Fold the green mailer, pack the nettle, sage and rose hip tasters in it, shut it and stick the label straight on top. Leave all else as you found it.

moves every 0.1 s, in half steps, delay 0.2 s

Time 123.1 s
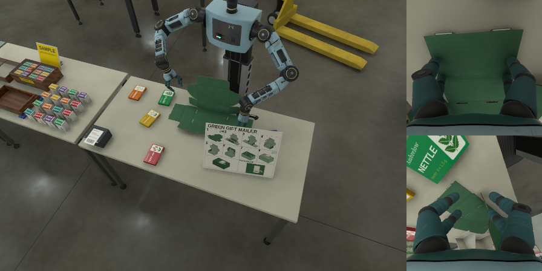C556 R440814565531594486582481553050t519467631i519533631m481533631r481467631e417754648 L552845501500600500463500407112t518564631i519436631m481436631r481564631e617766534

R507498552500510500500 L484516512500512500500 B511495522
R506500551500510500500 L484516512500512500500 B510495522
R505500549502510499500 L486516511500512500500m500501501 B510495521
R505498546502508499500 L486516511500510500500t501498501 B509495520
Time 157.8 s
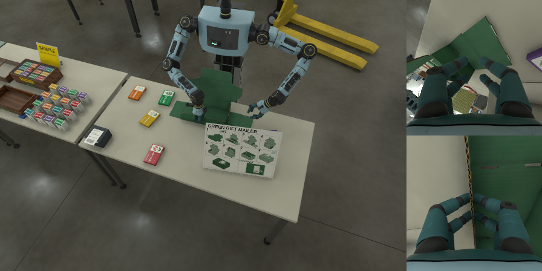C556 R480836510500600500535500594000t519490626i519503625m481505625r481492627e436774572 L566824508440579512542543420015t519514632i519483631m481483631r481518631e641744554

Lt500494500i500505500m500505500r500495500
Lt500494500i500505500m500505500r500495500
L504496512499504498500i500505500m500505500r500495500
L521486547490516493500i500505500m500505500r500495500
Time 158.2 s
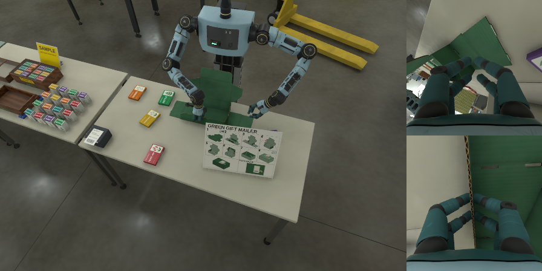C556 R480836510500600500535500594000t519490626i519503625m481505625r481492627e436774572 L566824508440579512542543420001t519506632i519489631m481489631r481511631e641744554

L536474580481528485500i500505500m500505500r500495500
L545468604475534481500t500496498i500506498m500505498r500495498
L534474607482526483500t500496498
L497498595503496490500t500497498i500504498m500503498r500497498
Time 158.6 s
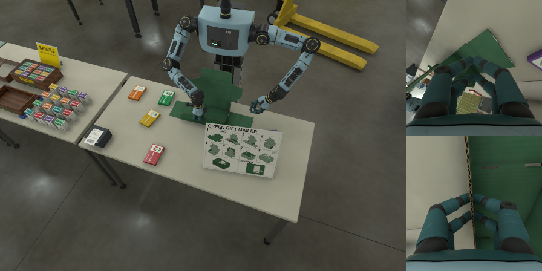C556 R480836510500600500535500593000t519490626i519503625m481505625r481492627e436774572 L571821516446584511535534413000t519505632i519492632m481493632r481507631e643734554

L457526578523464500500t500497498i500505497m500504498r500496498
L429544562537442509500t500496498i500506497m500505498
L417550553543432513500
L414552548545428513500t500497498i500505498
